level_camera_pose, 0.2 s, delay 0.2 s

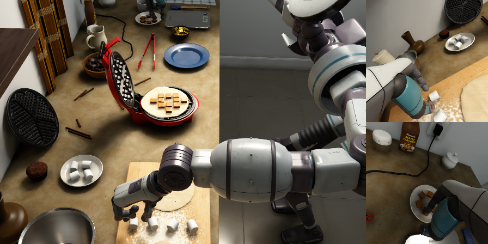R -125 953 1822, 17 98 -12, -82 21 54, 16, tips 21 33 153, 23 83 155, 8 55 93. L -132 928 636, 0 100 0, 100 0 2, 16, tips 21 -33 153, 23 -84 155, 9 -55 92. Camera 999, 0 67 74, 100 0 0
R469738706517598488418521554016t500500500i500500500m500500500 L467732409500600500600500502016t500500500i500500500m500500500

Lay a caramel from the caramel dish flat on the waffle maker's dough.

R469740706517598488418521554016i500500501 L467732409500600500600500502017i499500500
